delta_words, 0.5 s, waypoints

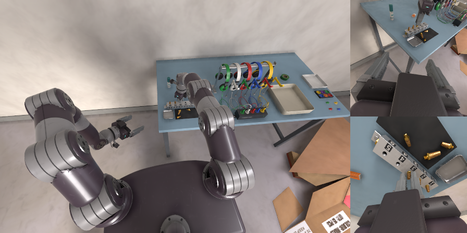R 40 780 635, -2 99 10, -54 8 -84, 14. L -226 694 397, 58 45 68, 75 3 -66, 94. Camera 842, 0 84 54, 100 0 0

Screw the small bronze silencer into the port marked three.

R right 0 tipaway 1 ccw 66 tipright 7
